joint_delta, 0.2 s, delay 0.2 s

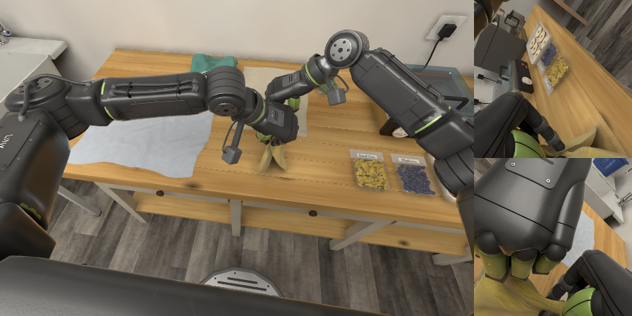R joints 69 26 -63 80 90 -74 -45, 532 -38 990, 6 -1 -100, -2 100 -1, 0, tips 15 30 124, 17 47 124, 6 45 63, -10 43 56, -22 41 51. L joints 76 29 -83 112 65 -55 -10, 451 -36 992, 34 -1 -94, -2 100 -1, 3, tips 14 -26 124, 18 -44 123, 6 -45 64, -10 -43 57, -22 -42 52. Torso joints 471. Base. Head 8 56. Camera 107 10 1427, 54 8 -83, 14 -99 0

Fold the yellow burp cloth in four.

R491536504610486500583499t502516495i503484492m500500500r500500500l500500500 L507515507581481463558497t502494499i501504498m500500499r499500499l501501500 B500500500 E499500
